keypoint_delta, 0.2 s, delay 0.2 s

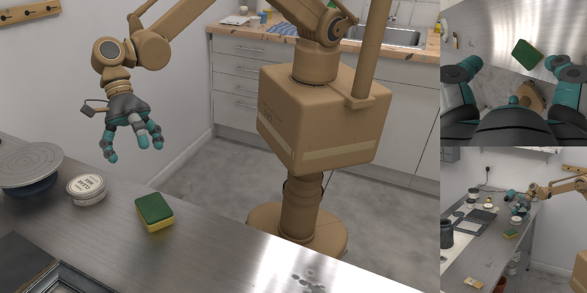R -188 422 656, 32 77 -55, -39 64 66, 103, tips 0 -62 120, 54 31 119, -54 31 119. Camera 588, 0 54 84, 100 0 0

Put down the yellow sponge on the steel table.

done
